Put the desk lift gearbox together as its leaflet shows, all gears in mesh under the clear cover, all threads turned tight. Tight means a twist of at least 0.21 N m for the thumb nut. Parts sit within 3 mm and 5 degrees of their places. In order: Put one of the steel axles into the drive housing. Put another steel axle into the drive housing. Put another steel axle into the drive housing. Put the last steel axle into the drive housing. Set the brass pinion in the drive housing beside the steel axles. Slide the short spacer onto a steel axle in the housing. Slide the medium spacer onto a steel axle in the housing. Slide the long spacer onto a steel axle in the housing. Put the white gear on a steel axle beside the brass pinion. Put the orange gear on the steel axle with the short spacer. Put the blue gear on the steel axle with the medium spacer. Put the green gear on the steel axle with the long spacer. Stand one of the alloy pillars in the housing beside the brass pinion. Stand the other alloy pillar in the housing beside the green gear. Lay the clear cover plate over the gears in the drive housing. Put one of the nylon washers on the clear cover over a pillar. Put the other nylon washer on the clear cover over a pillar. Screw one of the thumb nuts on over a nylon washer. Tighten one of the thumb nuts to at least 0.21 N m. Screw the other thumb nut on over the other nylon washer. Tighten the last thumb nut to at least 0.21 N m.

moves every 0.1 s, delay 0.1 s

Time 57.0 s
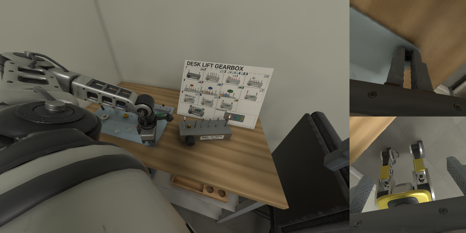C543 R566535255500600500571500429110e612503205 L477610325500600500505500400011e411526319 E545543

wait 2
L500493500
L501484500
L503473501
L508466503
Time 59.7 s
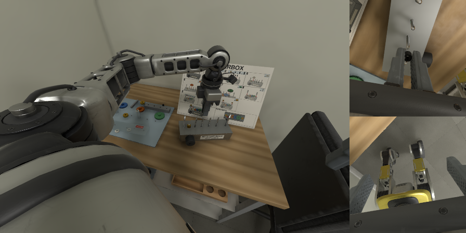C543 R566534255500600500571500429110e612503205 L534578341500600500505500400011e462532342 E545543

L500511500
L500513500
L500511500
L500509500
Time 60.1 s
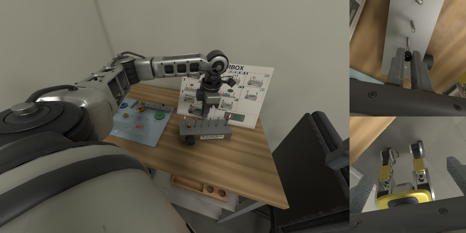C543 R566534255500600500571500429110e612503205 L534582341500600500505500400011e462534342 E545543

L500507500
L500510500
L500515500
L500519500
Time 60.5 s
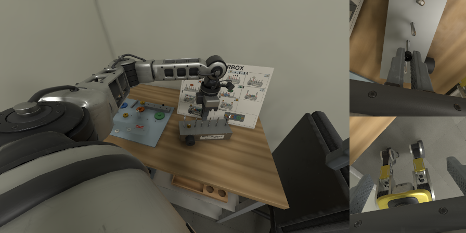C543 R566534255500600500571500429110e612503205 L534586341500600500505500400011e461535342 E545543

L500520500
L500520499
L500518500
L500514500
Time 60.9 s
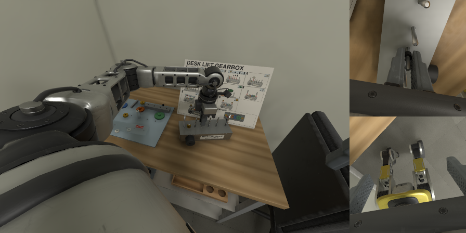C543 R566534255500600500571500429110e612503205 L534594341500600500505500400011e461538341 E545543

L500509500
L500505500
hold
hold
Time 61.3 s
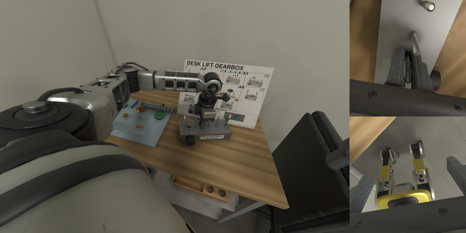C543 R566534255500600500571500429110e612503205 L534598341500600500505500400011e461540341 E545543

hold
L500502500500500500511
hold
hold
hold
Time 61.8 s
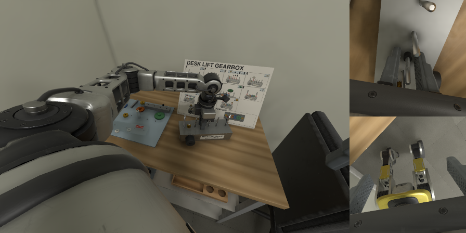C543 R566534255500600500571500429110e612503205 L534599341500600500505500400022e461540341 E545543

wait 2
L500492500
L500483500
L500474500
L500468500
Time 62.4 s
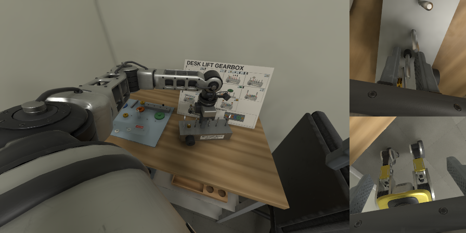C543 R566534255500600500571500429110e612503205 L534595341500600500505500400022e461539341 E545543

L500465500
L498466502
L492471509500497501500
L483477518500494501500
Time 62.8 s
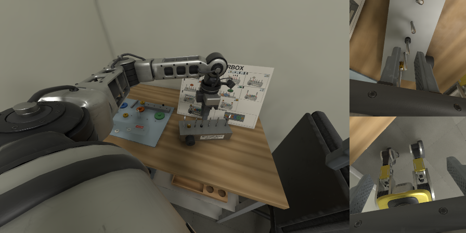C543 R566534255500600500571500429110e612503205 L533581342501600500505500400022e461534342 E545543

L474486528500490500500
L467493534500487500500e472492497
L464497537500485500500
L464497538500485500500
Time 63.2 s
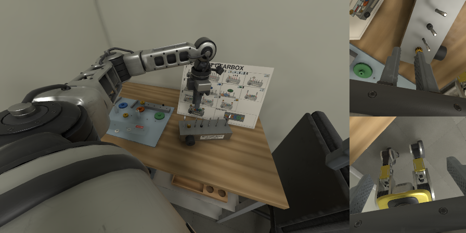C543 R566534255500600500571500429110e612503205 L523574352500600500519500402022e453530341 E545543

L465497538500485500500
L465497538500485500500
L464498537500485500500
L465498537500485500500
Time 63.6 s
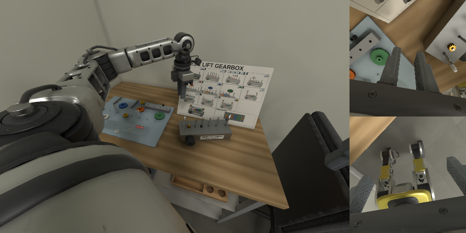C543 R566534255500600500571500429110e612503205 L508573369500600500541500409022e443529339 E545543

L468499534501486501500
L472500530501488501500
L479503522500491500500
L484507517500493500500
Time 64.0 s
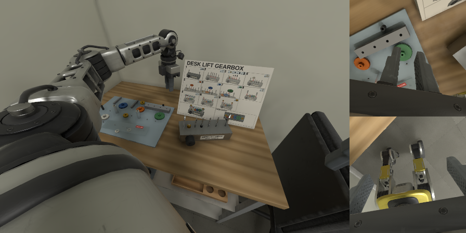C543 R566534255500600500571500429110e612503205 L494573383500600500559500419022e439529338 E545543

L488512513501494500500
L490515511501493500500
L491520509500492500500
L492524508500492500500
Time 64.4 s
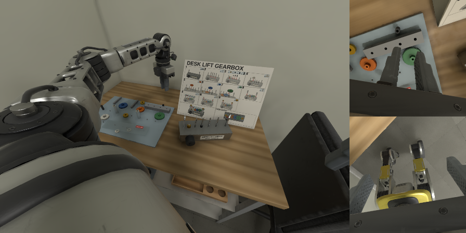C543 R566534255500600500571500429110e612503205 L488577389500600500567500426022e438530337 E545543

L494523507500493500500
L495521505500494500500
L496525504500493500500
L497530504501492500500
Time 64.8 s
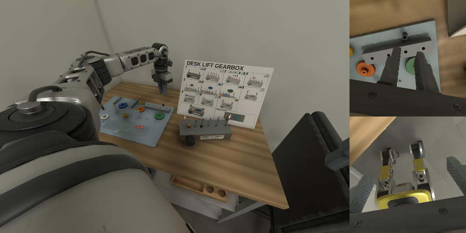C543 R566534255500600500571500429110e612503205 L485587392500600500575499433022e438532337 E545543

L498527503501494500500
L499520501500497500500
L500511500
hold
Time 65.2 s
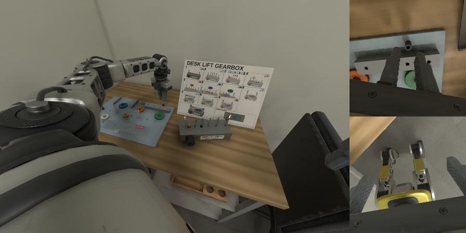C543 R566534255500600500571500429110e612503205 L484598393500600500580500440022e439536337 E545543

hold
hold
L500499500
hold
L500499500
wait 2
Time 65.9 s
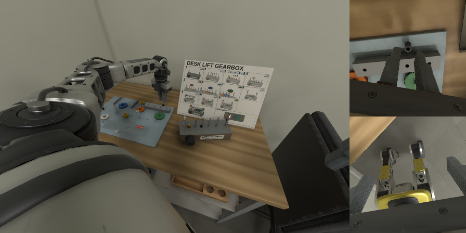C543 R566534255500600500571500429110e612503205 L484599393500600500580500440022e439536337 E545543

hold
L500505499
L500511498
L500516498500501500500
L500518499
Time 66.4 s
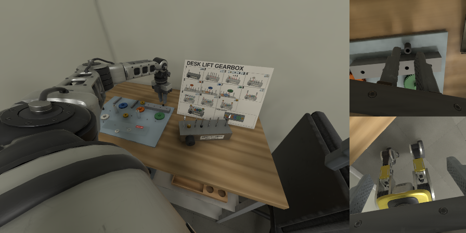C543 R566534255500600500571500429110e612503205 L484602393500600500580500440022e439536337 E545543

L500516500
L500512499
L500506499
L500502500
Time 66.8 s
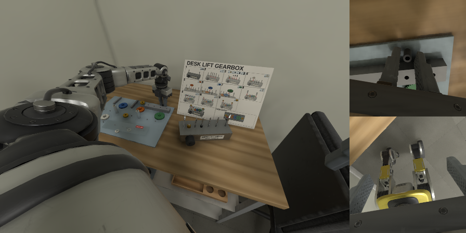C543 R566534255500600500571500429110e612503205 L484608393500600500580500439022e440539337 E545543

hold
L500500500500500500478
hold
hold
hold
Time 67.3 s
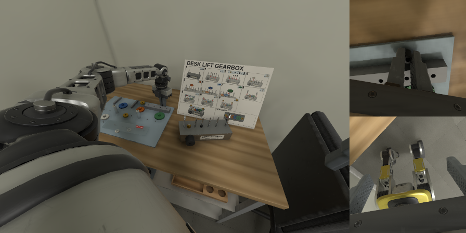C543 R566534255500600500571500429110e612503205 L484608393500600500580500439011e440539337 E545543

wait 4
L500501500
hold
hold
hold
L500492500
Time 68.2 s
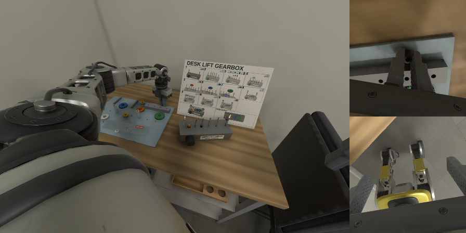C543 R566534255500600500571500429110e612503205 L484608393500600500580500439011e440539337 E545543

L500483500
L501471499500501500500e495486500
L502463498500503500500e495485500
L502464498500505500500
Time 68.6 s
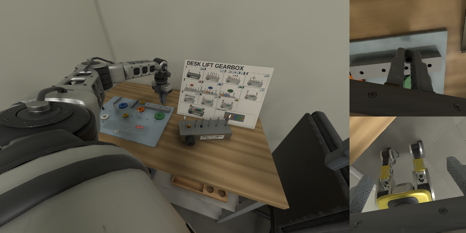C543 R566534255500600500571500429110e612503205 L484599392500600500579500439011e439536337 E545543

L503470497500507500500
L504475497500507501500
L505477496499507501500
L507475495499507500500
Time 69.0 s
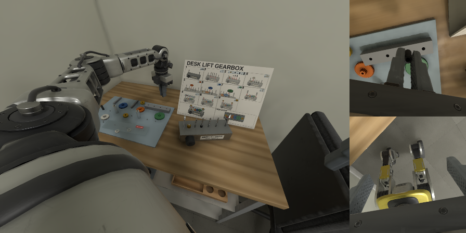C543 R566534255500600500571500429110e612503205 L485586391500600500573500431011e437532337 E545543

L507472494500508500500
L508475492500508500500
L510480491500507500500
L513486490500506500500
